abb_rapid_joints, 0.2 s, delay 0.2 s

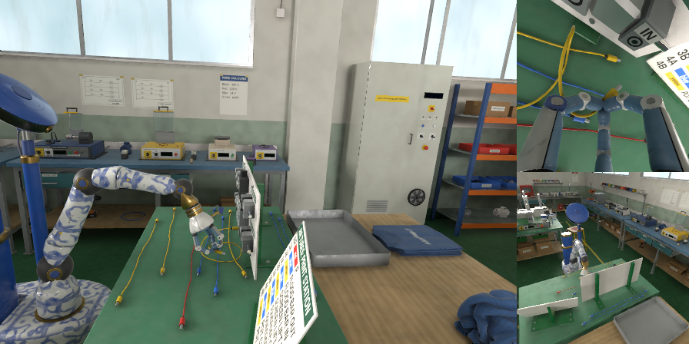R joints -22 17 -29 84 -3 52 92, 629 -53 90, 47 -21 -86, -11 -98 18, 3, tips 0 -9 133, 8 5 130, -7 6 134. Torso joints 298. Base. Camera 634 -1089 647, 13 96 -24, 99 -12 4
MoveAbsJ [-22.2,17.3,-28.9,83.8,-2.8,51.5,91.7], vmax, fine, tool0;
g_MoveTo 2.6;
Set_thumb [0.0,-8.6,133.2];
Set_index [8.2,4.6,129.9];
Set_middle [-7.5,6.4,133.8];
Set_torso [297.8];
Set_base [0.0,0.0,0.0];

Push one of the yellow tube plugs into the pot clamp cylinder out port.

MoveAbsJ [-25.0,12.3,-22.9,91.0,-5.1,36.3,76.5], vmax, fine, tool0;
g_MoveTo 0.0;
Set_thumb [0.0,-5.8,130.4];
Set_index [7.2,4.6,129.9];
Set_middle [-2.9,1.6,130.2];
Set_base [0.1,0.0,0.0];
